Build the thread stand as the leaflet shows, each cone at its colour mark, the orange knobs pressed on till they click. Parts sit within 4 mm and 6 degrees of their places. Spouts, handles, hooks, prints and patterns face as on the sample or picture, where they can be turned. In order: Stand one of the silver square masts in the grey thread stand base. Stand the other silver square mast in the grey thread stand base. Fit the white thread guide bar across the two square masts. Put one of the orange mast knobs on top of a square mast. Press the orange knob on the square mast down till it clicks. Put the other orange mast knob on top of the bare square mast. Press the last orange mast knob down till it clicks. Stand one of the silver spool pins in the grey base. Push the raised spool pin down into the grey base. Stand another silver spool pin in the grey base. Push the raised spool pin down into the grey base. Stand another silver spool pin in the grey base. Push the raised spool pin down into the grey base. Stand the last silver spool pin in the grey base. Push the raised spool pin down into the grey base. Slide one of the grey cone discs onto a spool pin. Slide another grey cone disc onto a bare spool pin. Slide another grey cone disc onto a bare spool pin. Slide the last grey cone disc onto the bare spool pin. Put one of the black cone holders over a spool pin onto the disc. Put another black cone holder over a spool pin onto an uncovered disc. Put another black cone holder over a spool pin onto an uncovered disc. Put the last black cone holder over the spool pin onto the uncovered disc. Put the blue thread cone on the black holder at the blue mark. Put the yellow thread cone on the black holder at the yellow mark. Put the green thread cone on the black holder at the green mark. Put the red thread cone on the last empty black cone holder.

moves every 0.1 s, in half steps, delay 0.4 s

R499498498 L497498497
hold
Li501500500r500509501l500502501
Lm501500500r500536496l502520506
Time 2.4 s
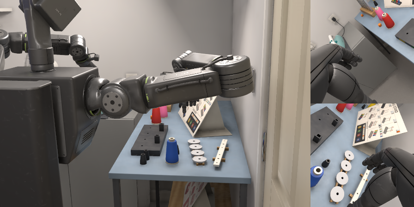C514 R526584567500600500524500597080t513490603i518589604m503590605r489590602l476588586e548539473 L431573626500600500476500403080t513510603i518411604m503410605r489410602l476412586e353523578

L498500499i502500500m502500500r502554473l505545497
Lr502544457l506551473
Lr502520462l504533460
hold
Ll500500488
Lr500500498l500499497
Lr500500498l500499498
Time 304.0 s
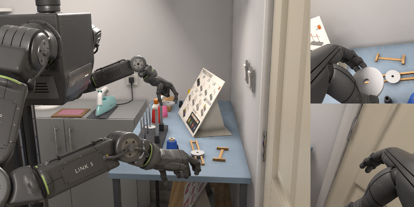C514 R513600460526588539594468510068t512499605i520580605m505580605r492534555l482533550e417576399 L506584611515594468409500458048t512492604i520431606m506432605r491464547l482465543e407564602

L413558605500490500500
L416576595500490500500e486522469
L427584575
L444588551500492500500
L464578523
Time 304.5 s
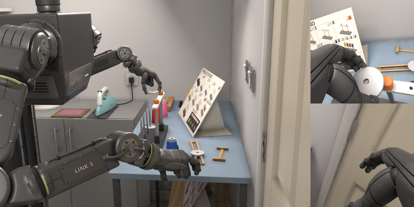C514 R513600460526588539594468510068t512499605i520580605m505580605r492534555l482533550e417576399 L489585634518593469413500451048t512492604i520431606m506432605r491464547l482465543e399560599

L481560501
L494538492502498501500
L498520491
hold
hold
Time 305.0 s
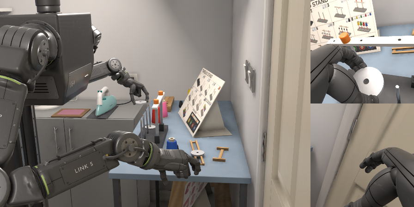C514 R513600460526588539594468510068t512499605i520580605m505580605r492534555l482533550e417576399 L479600644520593469415500447048t512492604i520431606m506432605r491464547l482465543e398565593

hold
L503500488
L509502475
L517504455
L522508444
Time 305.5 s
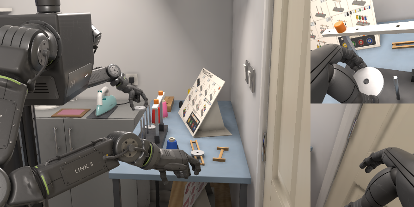C514 R513600460526588539594468510068t512499605i520580605m505580605r492534555l482533550e417576399 L478604643519593470415500447048t512492604i520431606m506432605r491464547l482465543e398566592

L521510446
L518510457
L511508474
hold
hold
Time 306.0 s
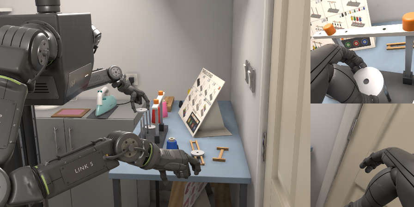C514 R513600460526588539594468510068t512499605i520580605m505580605r492534555l482533550e417576399 L482605635519593470415500447048t512492604i520431606m506432605r491464547l482465543e397568589

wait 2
L499504498
L499510498
L498514499
L500514500
hold
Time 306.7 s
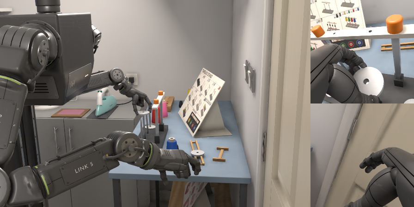C514 R513600460526588539594468510068t512499605i520580605m505580605r492534555l482533550e417576399 L483606632519593470415500447048t512492604i520431606m506432605r491464547l482465543e397569587

hold
hold
hold
L498510499
L498522499498500499500
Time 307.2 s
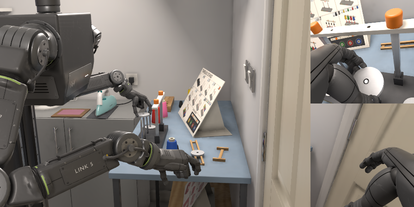C514 R513600460526588539594468510068t512499605i520580605m505580605r492534555l482533550e417576399 L483609632519593470415500447048t512492604i520431606m506432605r491464547l482465543e398570587

L501546498
L501566498497500497500
L502586499497500497500
L501596498495500496500
L502592499
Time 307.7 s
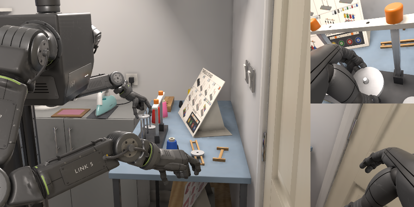C514 R513600460526588539594468510068t512499605i520580605m505580605r492534555l482533550e417576399 L483612632520593469415500447048t512492604i520431606m506432605r491464547l482465543e398571586

L501580498497500497500
L501560498
L500540500
L498522499
Lt501493500i500504500m500503500
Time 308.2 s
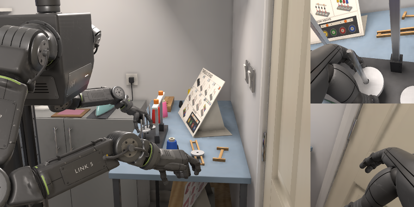C514 R513600460526588539594468510068t512499605i520580605m505580605r492534555l482533550e417576399 L484630632522591466415500447048t512492604i520431606m506432605r491464547l482465543e404576583

Lt500497500i500501500m500501500
L499504498t500501500i500499500m500499500
Lt500501500i500499500m500499500
L500504500t500502500i500498500m500498500
Lt500502500i500497500m499497501
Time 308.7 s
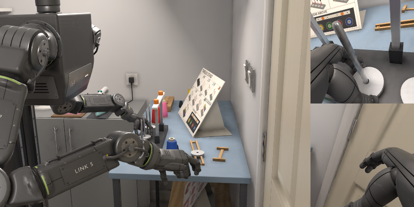C514 R513600460526588539594468510068t512499605i520580605m505580605r492534555l482533550e417576399 L484635632522591466415501447049t512492604i520431606m506432605r491464547l482465543e406577583

Lt500505500i500494500m499492501r500501501l500500501
Lt500507500i500492500m499486501r501502503l500501503
Lm499485501r500501505
Lm498486500l501502503
Lm498490500r500500502l501501503
